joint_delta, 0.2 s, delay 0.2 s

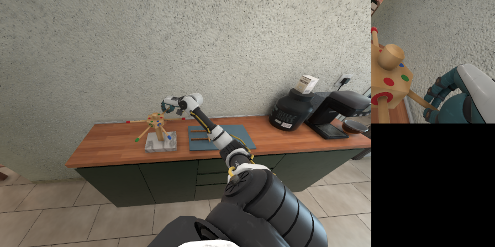R joints 23 45 95 61 -51 -19, 598 -423 222, 50 8 -86, 81 30 50, 5, tips 14 36 124, 23 56 125, 6 55 125, -10 43 56, -22 42 51. Torso joints 457. Base. Head -44 40. Camera 51 -69 659, 55 -53 -65, -69 -72 0

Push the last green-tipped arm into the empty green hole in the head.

R668384416329189484495t503516495i499493497m500490495r500500500l501500500 B500500500
